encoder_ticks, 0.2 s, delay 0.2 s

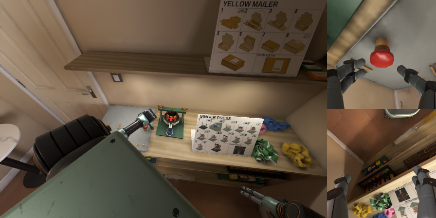R joints -8 10 120 9 -96 -85, 421 -269 1036, 25 0 -97, 0 100 0, 126, tips 0 -75 146, 12 74 147, -12 74 147. L joints -8 30 93 1 -81 -5, 397 513 953, 9 46 -88, -98 18 0, 63, tips 0 41 140, 12 -40 141, -12 -40 141. Torso joints 945. Base. Head 41 48. Camera 111 53 1705, 50 44 -74, 66 -75 0
1956,2159,3408,2152,953,1080,126,0,-75,146,12,74,147,-12,74,147,1962,2386,3103,2064,1126,1988,63,0,41,140,12,-40,141,-12,-40,141,945,0,0,2048,2520,2593

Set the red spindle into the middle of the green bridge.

1956,2159,3407,2152,953,1080,126,0,-75,146,12,74,147,-12,74,147,1966,2377,3083,2055,1144,1986,64,0,41,140,12,-40,141,-12,-39,142,945,0,0,2048,2518,2593
